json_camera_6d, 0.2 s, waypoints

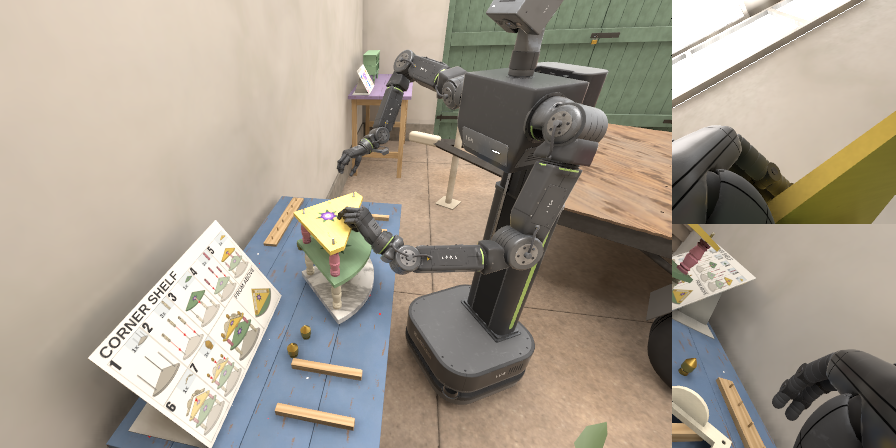R 41 -206 1304, -38 89 26, -74 -13 -66, 43, tips 13 11 105, 20 67 105, 5 67 106, -9 34 55, -18 33 50. L 16 -21 887, -86 -13 50, 14 87 46, 7, tips 13 -20 104, 20 -39 105, 4 -39 103, -8 -37 48, -18 -35 43. Base. Camera 729, -4 -83 -55
{"right": {"position": [0.041, -0.206, 1.304], "rotation": [0.549, 0.445, -0.708, -0.743, -0.127, -0.657], "gripper": 0.043, "thumb": [0.013, 0.011, 0.105], "index": [0.020, 0.067, 0.105], "middle": [0.005, 0.067, 0.106], "ring": [-0.009, 0.034, 0.055], "little": [-0.018, 0.033, 0.050]}, "left": {"position": [0.016, -0.021, 0.887], "rotation": [0.494, -0.468, 0.733, 0.140, 0.875, 0.464], "gripper": 0.007, "thumb": [0.013, -0.020, 0.104], "index": [0.020, -0.039, 0.105], "middle": [0.004, -0.039, 0.103], "ring": [-0.008, -0.037, 0.048], "little": [-0.018, -0.035, 0.043]}, "base": [0.000, 0.000, 0.000]}

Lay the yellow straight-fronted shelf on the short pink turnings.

{"right": {"position": [0.041, -0.206, 1.304], "rotation": [0.549, 0.445, -0.707, -0.743, -0.127, -0.657], "gripper": 0.043, "thumb": [0.013, 0.011, 0.105], "index": [0.020, 0.067, 0.105], "middle": [0.005, 0.066, 0.106], "ring": [-0.009, 0.034, 0.055], "little": [-0.017, 0.033, 0.050]}, "left": {"position": [0.016, -0.020, 0.887], "rotation": [0.493, -0.468, 0.733, 0.138, 0.874, 0.465], "gripper": 0.008, "thumb": [0.013, -0.019, 0.104], "index": [0.020, -0.040, 0.104], "middle": [0.004, -0.040, 0.103], "ring": [-0.008, -0.036, 0.047], "little": [-0.018, -0.035, 0.043]}, "base": [0.000, 0.000, 0.000]}
